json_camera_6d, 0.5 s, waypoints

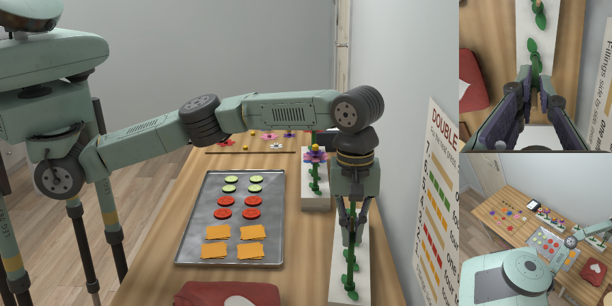R 231 151 873, 7 91 40, 98 2 -22, 9. Base. Camera 1479, -7 -91 -40
{"arm": {"position": [0.231, 0.151, 0.873], "rotation": [0.209, -0.404, 0.891, 0.975, 0.018, -0.220], "gripper": 0.009}, "base": [0.000, 0.000, 0.000]}

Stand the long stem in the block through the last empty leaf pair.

{"arm": {"position": [0.232, 0.162, 0.877], "rotation": [0.209, -0.404, 0.891, 0.975, 0.018, -0.220], "gripper": 0.006}, "base": [0.000, 0.000, 0.000]}
